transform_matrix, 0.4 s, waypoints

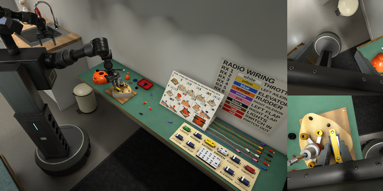R 60 -657 91, -28 -25 -93, -68 74 0, 25. L 484 -41 289, 0 0 -100, 0 -100 0, 110. Base. Camera -1130 -772 1113, 72 -7 -69, -9 -100 0
right matrix: -0.681 -0.678 -0.277 0.060 -0.628 0.735 -0.254 -0.657 0.376 0.001 -0.927 0.091; gripper: 0.025
left matrix: 1.000 0.000 -0.001 0.484 0.000 -1.000 0.001 -0.041 -0.001 -0.001 -1.000 0.289; gripper: 0.110
base: 0.000 0.000 0.000

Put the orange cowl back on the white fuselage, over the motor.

right matrix: -0.675 -0.685 -0.274 0.062 -0.635 0.728 -0.258 -0.657 0.376 0.000 -0.927 0.186
left matrix: 1.000 0.000 0.001 0.484 0.000 -1.000 0.001 -0.041 0.001 -0.001 -1.000 0.289
